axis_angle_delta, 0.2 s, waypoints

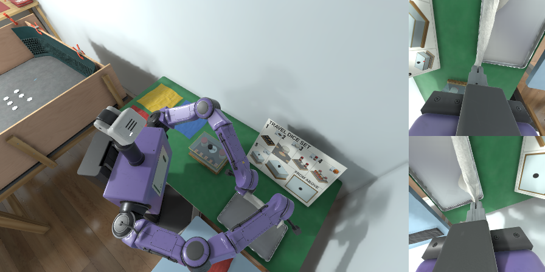R 668 -122 166, 20 3 -98, 62 77 15, 2. L 522 -7 165, 9 13 -99, -62 -77 -16, 2. Base. Camera 404 -337 1146, -10 53 -84, 99 11 -4

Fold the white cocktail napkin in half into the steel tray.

right position: 2.3 0.0 -1.0; rotation: 0.23 -0.32 0.92 3.8; gripper: 0.4
left position: 1.5 -0.8 -1.0; rotation: 0.16 -0.22 0.96 3.6; gripper: 0.4
base: 0.0 0.0 0.0
